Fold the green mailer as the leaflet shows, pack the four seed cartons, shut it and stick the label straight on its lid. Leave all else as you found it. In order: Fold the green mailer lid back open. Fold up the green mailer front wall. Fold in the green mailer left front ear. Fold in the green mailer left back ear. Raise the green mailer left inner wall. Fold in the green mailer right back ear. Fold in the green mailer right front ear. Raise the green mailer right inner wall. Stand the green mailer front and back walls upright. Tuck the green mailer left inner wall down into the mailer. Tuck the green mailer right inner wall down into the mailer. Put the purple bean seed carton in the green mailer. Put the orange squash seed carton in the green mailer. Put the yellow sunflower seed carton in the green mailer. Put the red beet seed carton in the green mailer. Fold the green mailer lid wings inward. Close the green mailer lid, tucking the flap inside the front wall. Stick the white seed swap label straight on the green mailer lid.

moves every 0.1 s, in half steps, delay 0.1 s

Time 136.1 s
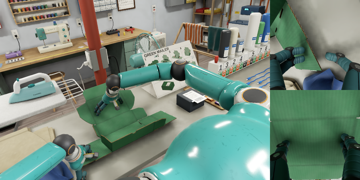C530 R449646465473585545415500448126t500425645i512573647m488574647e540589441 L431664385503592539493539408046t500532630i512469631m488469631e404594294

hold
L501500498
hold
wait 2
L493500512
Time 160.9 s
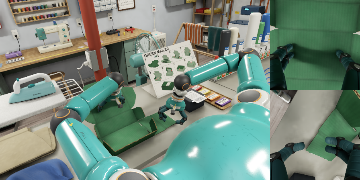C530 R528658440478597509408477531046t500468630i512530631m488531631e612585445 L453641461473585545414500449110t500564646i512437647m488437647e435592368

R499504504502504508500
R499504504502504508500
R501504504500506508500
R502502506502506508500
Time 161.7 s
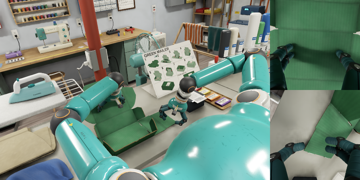C530 R527660443468594514414465536046t500468629i512531631m488531630e618585442 L452641460473585545414500449110t500564646i512437647m488437647e435592367

R499518504502504506500
R499530504501502504500 L498502501
R499522502 L495508506
R500508500 L493514512
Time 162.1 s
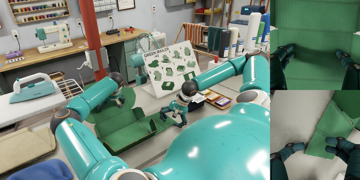C530 R527664444464592516416461538046t500468629i512531631m488531630e619586442 L452641461473585545414500449110t500564646i512437647m488437647e435592367

L492518515
L492518515
L491516513
L493514512
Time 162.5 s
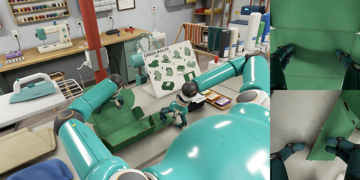C530 R527664444464592516416461538046t500468629i512531631m488531630e619587442 L451645464473585545414500449110t500564646i512437647m488437647e436594369

L496510507
L497504503
hold
hold
hold
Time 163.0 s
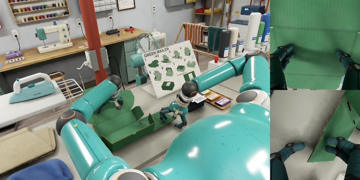C530 R527664444464592516416461538046t500468629i512531631m488531630e619587442 L450647465473585545414500449110t500564646i512437647m488437647e437595370

hold
L502500499
R502498499
hold
R500500500
L499500498
hold
R496500507 L500500500
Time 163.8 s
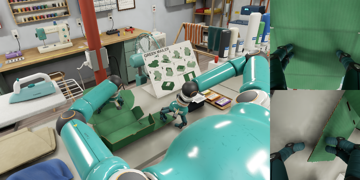C530 R527664443464592516416461538046t500468629i512531631m488531630e620587442 L450647465473585545414500449110t500564646i512437647m488437647e437595369

R489500520
R485500527
R484500530
R486498523500498500500 L504494486498500499500
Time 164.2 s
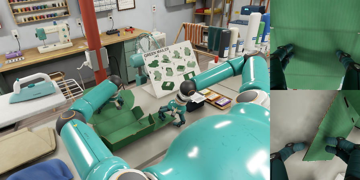C530 R526664447464592516416461538046t500468629i512531631m488531630e618587443 L450647465473585545414500449110t500564646i512437647m488437647e437595370

R493500511 L514484464494498495500
R499500502 L521490444489498493500e473484479
Re498494501 L526512426482500489500e470492476
L527528417477500486500
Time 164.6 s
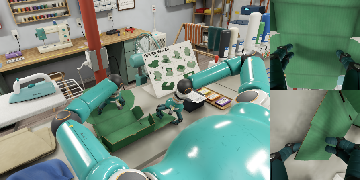C530 R524664450464592516416461537046t500468629i512531631m488531630e617588444 L453645458475588542414500449110t500564646i512437647m488437647e434593367

L529532416476500484500
L531534414474500483500
L531532414474500483500
L528532419476500484500
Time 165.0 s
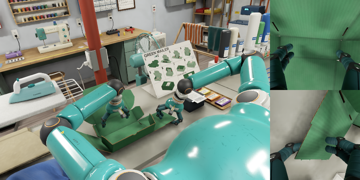C530 R524664450464592516416461537046t500468629i512531631m488531630e616587444 L459651439486596526414501449110t500564646i512437647m488437647e427596361

L526534426477500486500e481516478
L519540444482502489500e487516483
L509546474
L503544495
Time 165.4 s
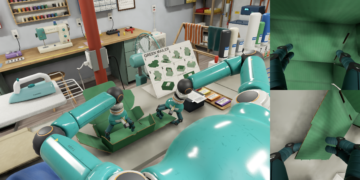C530 R524664450464592516416461537046t500468629i512531631m488531630e616587444 L465659423496599511414502449110t500564646i512437647m488437647e423600357

L501536502
L501524502
hold
hold
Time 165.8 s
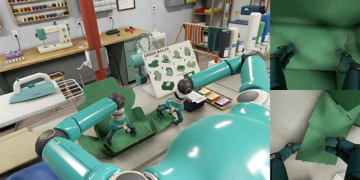C530 R524664450464592516416461537046t500468629i512531631m488531630e616587444 L466665422495599510414501449112t500566645i512437646m488437647e424603357

Lt500497501
hold
Li500501501
Lt500496502
hold
Lt500495502
Li500502500
hold
R494480500499500498500 Lt500495501
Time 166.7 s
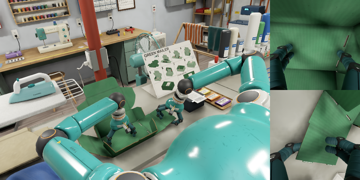C530 R524664450464592516416461537046t500468629i512531631m488531630e616587444 L466665422495599509414501449112t500566645i512436647m488437647e424603357

R485446498498498494500 Lt500494501i500502501
R475426493498498492500
R466424483 L498518499
R457432475 Lt500494502i500503501
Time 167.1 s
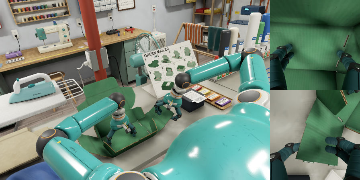C530 R521654449467593515414464537046t500467630i512531631m488531630e614584444 L466665422495599509414500449112t500565645i512436646m488437647e424603357

R448440472
R440448468e437486521 Lt500493502i500504501
R437458464e430486519
R440470466e432494516
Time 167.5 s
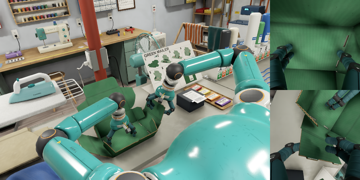C530 R510641443467593515414464537046t500467630i512531631m488531630e603581448 L466665422495599509414500449112t500565645i512436646m488437647e424603357

R450484471e441496511 Lt500492502i500504501
R458492477t500501499
R461496480 Li500505501
R471498486t500501500
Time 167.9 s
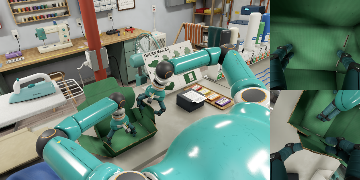C530 R499636436467593515414464537046t500467630i512531631m488531630e590580450 L466665422495599509414500449112t500565645i512436646m488437647e424602357

R486498494 Lt500491502
R513502509
R546508530
R569518542 Lt500491502i500506502
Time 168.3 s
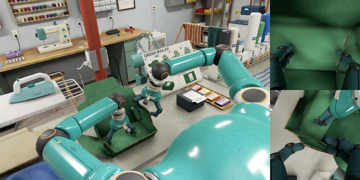C530 R497636434467593514414464537046t500468630i512531631m488531630e587580451 L466665422495599509414500449111t500565645i512436646m488437647e424602357

R572530545t500501501
R567542543
R559554539 Lt500490502
R554564534t500499500
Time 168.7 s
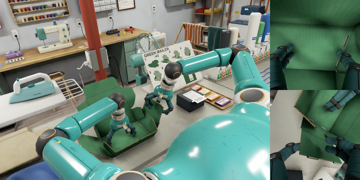C530 R512642444467593515414464537045t500469630i512531631m488531630e605582447 L466665422495599509414501449111t500565645i512436647m488437647e424603357

R544572529t500499499 Li500507501
R531560520
R514530511 Lt500490502
hold
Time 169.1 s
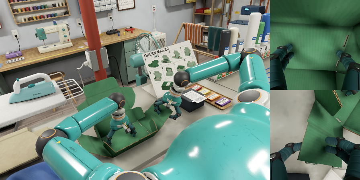C530 R522656449467593514414464537046t500468630i512531631m488531630e615585444 L466665422495599509414500449111t500565645i512436646m488437647e424603357

Lt500489502i500508501
hold
R505490490t500496505i500508509m500507509e507486494 Le494512493
R519468467t500491513i500511515m500511515 Li500507502
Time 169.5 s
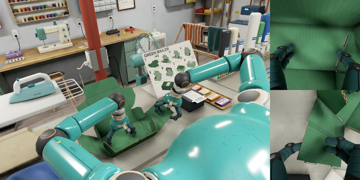C530 R522656449467593515414464537046t500468630i512531631m488531631e615585444 L466665422495599509414500449111t500565645i512437646m488437647e424603357

R520448463498500501500t500486515i500509512
R509436483494502502500t500490510 Lt500489502
R495448506488506503500i500504503m500504503
R487476519479512506500t500497502
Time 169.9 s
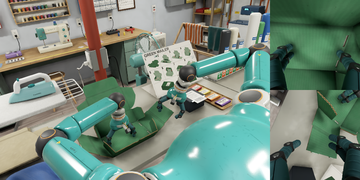C530 R526644444466593513415464539071t500454645i512542645m488543645e619580441 L466665422495599509414500449110t500565645i512437646m488437647e424603357

R484498524473516506500t500500499m500502501 Lt500489502
R483504526471516507500
R482504524471516509500t500501499
R484504524471516509500
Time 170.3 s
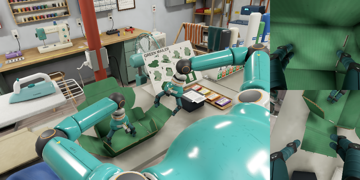C530 R522643449463593498422470555075t500454645i512546647m488546646e619580441 L466665422495599509414500449110t500564645i512437646m488437647e424603357

R484504524471516509500
R484504524471516509500
R484506524473516508500 Li500508502
R484504524473518508500 Lt500488503
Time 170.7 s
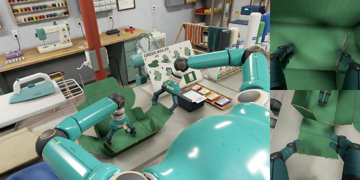C530 R519644453456588483431479570075t500454645i512546647m488545647e617583443 L466665422495599509414500449110t500564645i512437646m488437647e424603357

R484504524471518509500
R484506524471516509500
R484506524473516508500 Lt500488502
R484504524473516508500e486514508 L500520500501500496500
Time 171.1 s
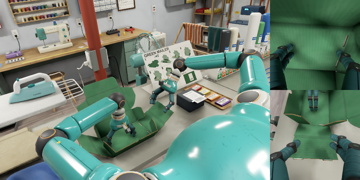C530 R516645457448580471442491581075t500454645i512546647m488545647e615587444 L466665422495599509414500449110t500564646i512437647m488437647e424603357

R489504518479512506500e491508505
R495502510488506503500
R499502502
hold
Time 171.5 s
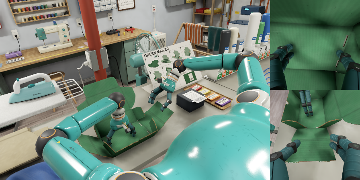C530 R514645460443574465448500586075t500454645i512546647m488545647e613589446 L466665422495599509414500449110t500564646i512437647m488437647e424603357

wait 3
R499502502
hold
hold
Rt500499500
Rt500491500i500509500m500509500 Lt500488501
Rt500472497i500528497m500525498
Rt500458490i500541491m500543490
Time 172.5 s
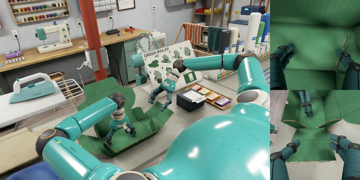C530 R514645460443574465448500586079t500452645i512547647m488547647e612589446 L466665422495599509414500449110t500564646i512437647m488437647e424603357

Rt500458483i500546482m500543485
Rt500471484m500529486 Lt500488502i500508501
Rt500484489i500517489m500518489
hold
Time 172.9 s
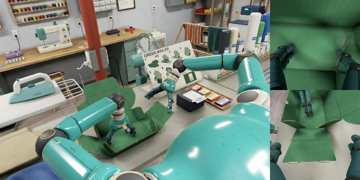C530 R514645460443574465448500585126t500407633i512596633m488594635e612589446 L466665422496599509414501449110t500564645i512437647m488437647e424603357

Rt500496496
R499502502t500499497 L500518500t500487503
R484516517495500497500
R463534536490500495500t500499499
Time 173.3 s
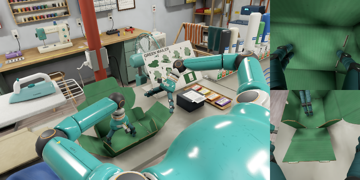C530 R514645460443574465448500586126t500399627i512602629m488603629e612589446 L466665422495599509414501449110t500564645i512437646m488437647e424603357

R448546536486500496500 Li500507502
R447550520485498500500
R449548498487494504500
R453542481489492505500
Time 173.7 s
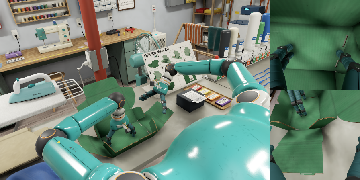C530 R504654466445572458447509585126t500398626i512602629m488603629e599598450 L465665422495599509414500449109t500564646i512438646m488437647e424603357

R459534473492488507500
R463524473494486508500e461524503 Li500506502
R466518477495484510500
R465516475493482511500 Lt500488502
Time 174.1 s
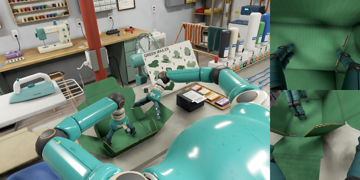C530 R495661460445566448440513579126t500398626i512602629m488603629e589606451 L465665422495599509414500449109t500564646i512438647m488437647e424603357

R478510469
R494502460500498500500 L500520500i500506501
R506498458504502499500
R512500463504504499500
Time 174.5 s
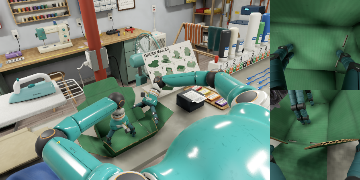C530 R491663452447562442433512573126t500398626i512602629m488603629e585609451 L465665422495599509414501449109t500564646i512438647m488437647e424603357

R515504466504504501500
R516508470505502503500 Li500505501
R516508470505502503500i500498501e532484497 Lt500489502
R516506470505502503500e532484495
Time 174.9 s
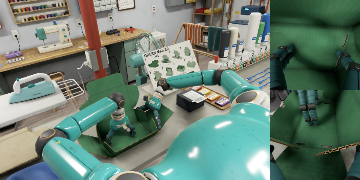C530 R494663445445563446435508576126t500398626i512604627m488603629e594607451 L465665422495599509414500449109t500564646i512437647m488437647e424603357

R510510476507508504500
R499514482510514505500
R492516486512518507500
R490514488513520509500t500502501i500499500m500498501
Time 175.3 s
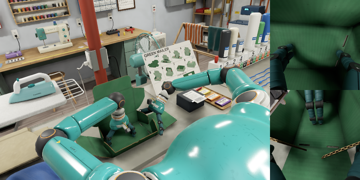C530 R495664441439564454441501580126t500398626i512602629m488603629e600604449 L466665422495599509414500449109t500564646i512438647m488437647e424602357

R492508494507514504500t500505504m500494503 Lt500490502i500504501
R494500500498504499500t500505504i500501500m500494503
R493496506493498496500i500502499m500496502
R494492508493498496500t500501501i500496503m500501500 Li500503501
